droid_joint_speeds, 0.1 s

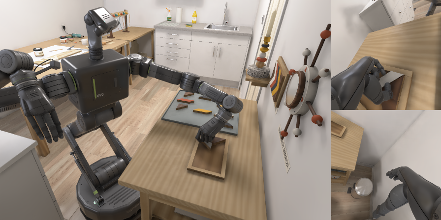R joints 126 88 -73 132 -84 97 -136, 333 -341 257, 0 0 -100, 100 0 0, 96, tips 15 -12 123, 21 106 124, 4 106 125, -13 107 122, -28 104 102. L joints 84 31 -69 48 109 -96 -90, 573 221 20, -4 2 -100, 33 95 1, 13, tips 17 -27 107, 17 -65 108, 6 -45 63, -10 -42 56, -22 -42 51. Torso joints 213. Base. Camera 964 -464 663, -59 61 -53, 71 71 2

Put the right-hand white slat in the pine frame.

[0.00, 0.00, 0.00, 0.00, 0.00, 0.00, 0.00, 0.00, 0.000, 0.000, 0.000, 0.000, 0.000, 0.000, 0.000, 0.000, 0.000, 0.000, 0.000, 0.000, 0.000, 0.000, 0.000, 0.00, 0.00, 0.00, 0.00, 0.00, 0.00, 0.00, 0.83, 0.001, 0.010, 0.001, -0.002, -0.010, 0.002, 0.000, 0.000, 0.000, 0.000, 0.000, 0.000, 0.000, 0.000, 0.000, 0.000, 0.000, 0.000, 0.00]
